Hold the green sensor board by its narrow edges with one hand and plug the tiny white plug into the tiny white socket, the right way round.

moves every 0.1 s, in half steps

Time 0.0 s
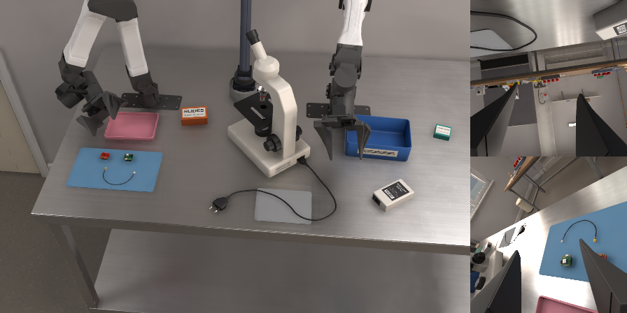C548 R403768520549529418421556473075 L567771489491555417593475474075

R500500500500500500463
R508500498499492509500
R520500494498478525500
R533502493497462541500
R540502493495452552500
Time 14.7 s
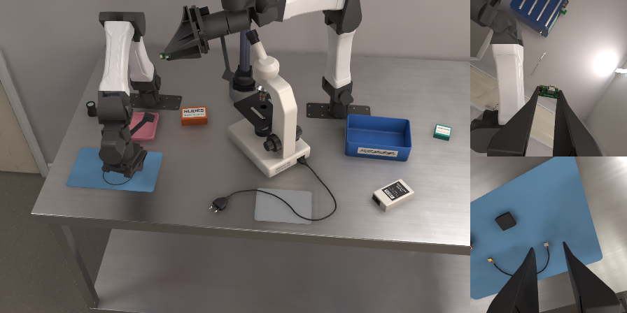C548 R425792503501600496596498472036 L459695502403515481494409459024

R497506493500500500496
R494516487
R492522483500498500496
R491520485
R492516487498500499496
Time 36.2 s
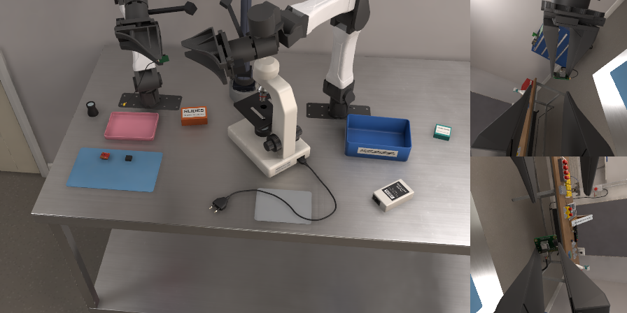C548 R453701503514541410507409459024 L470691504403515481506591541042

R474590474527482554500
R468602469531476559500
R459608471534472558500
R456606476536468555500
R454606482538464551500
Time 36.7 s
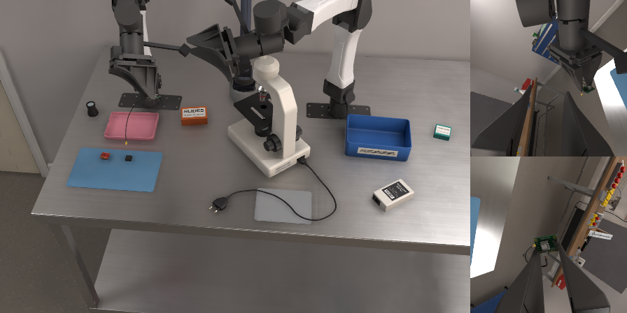C548 R444726496504568426555437445024 L472690505403515481506591541042

R451606487540458548500
R444608494544456543500
R437604504542454537500
R434602514544450531500
R435598519545448527500
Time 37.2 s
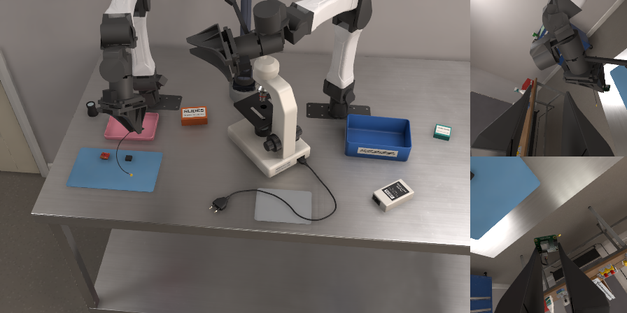C548 R432749495499588452587477456024 L472690505403515481506591541042

R438594522546446521500
R443588525543448514500
R449580526539454506500
R461572530528466501500
R475570534517478499500
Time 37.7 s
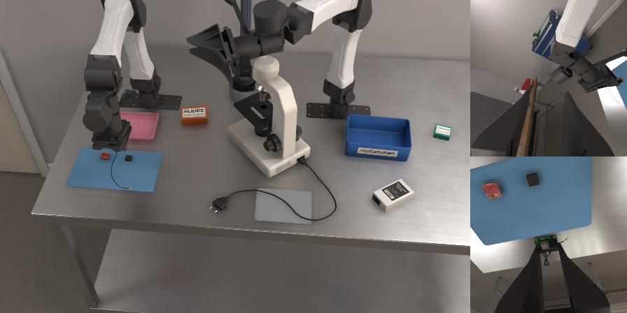C548 R417772501500599486600499495024 L472690505403515481506591541042

R489568538510490499500
R499566535
R502560530500498500500
R504550527
R503536521
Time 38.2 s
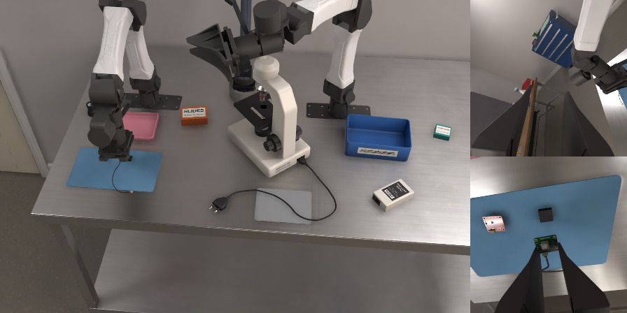C548 R416787508501600490600499500024 L472690505403515481506591541042

R501518513
hold
R500500500
hold
R499500502
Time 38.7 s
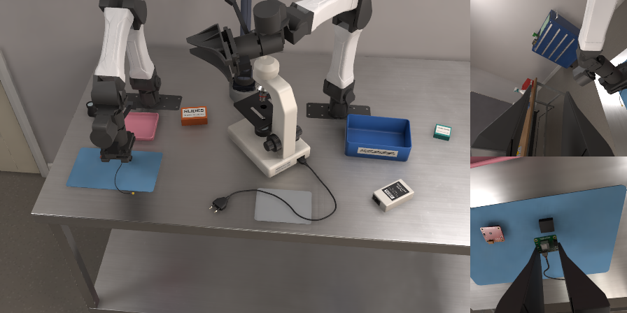C548 R417790510501599490600499500024 L472690505403515481506591541042

R499506504496500499500
R502514508493500500500
R501518513491500499500
R501518510489500498500
R500516507491500499500
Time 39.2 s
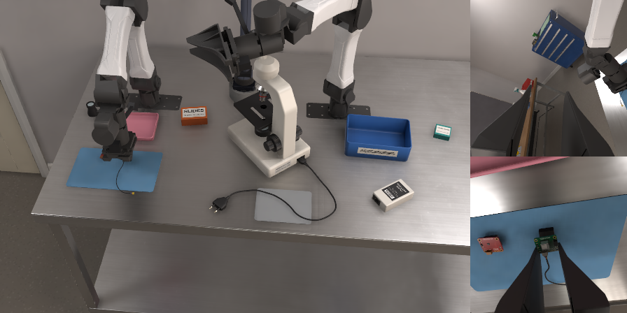C548 R417793512501599485600498499024 L472690505403515481506591541042

R499514504494498501500
R499512504497498501500
R499510504
hold
hold
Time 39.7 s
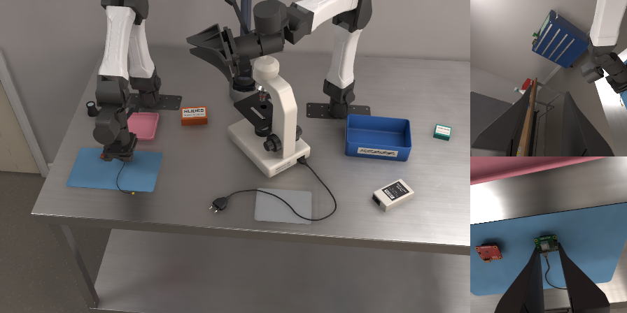C548 R417795513501598482600499500024 L472690505403515481506591541042

R500500500
hold
hold
hold
R500500500500500500518
hold
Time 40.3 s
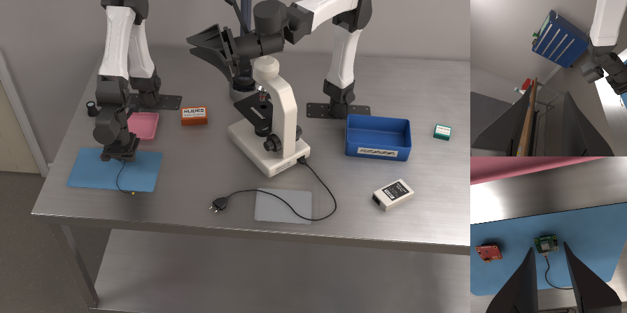C548 R417795513501598482600499500042 L472690505403515481506591541042

hold
hold
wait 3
R502490504
R503478507
R502458508
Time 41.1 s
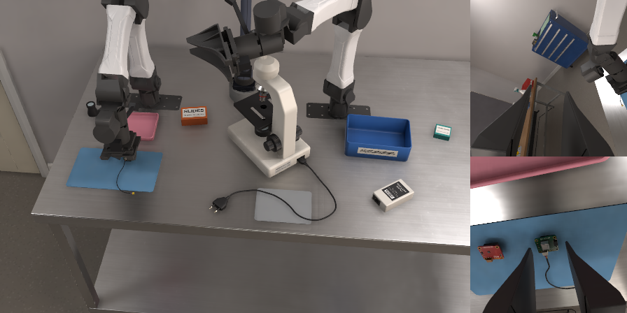C548 R417794514501599483600499500042 L472690505403515481506591541042

R502440508
R501430513
R499428516
R500448512
hold
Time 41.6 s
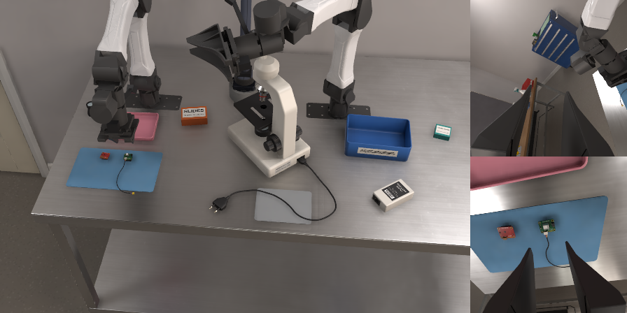C548 R417779517501598482600499500042 L472690505403515481506591541042

R499492502
hold
hold
hold
hold
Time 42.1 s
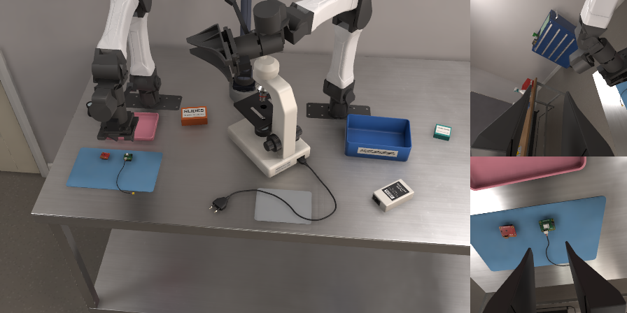C548 R417779517501599483600499500042 L472690505403515481506591541042

hold
hold
hold
hold
hold
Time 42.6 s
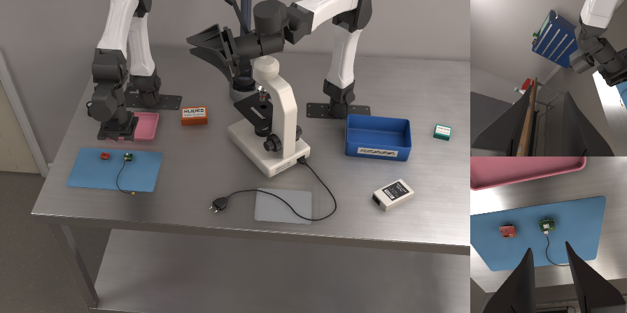C548 R417779517501599483600499500042 L472690505403515481506591541042

done
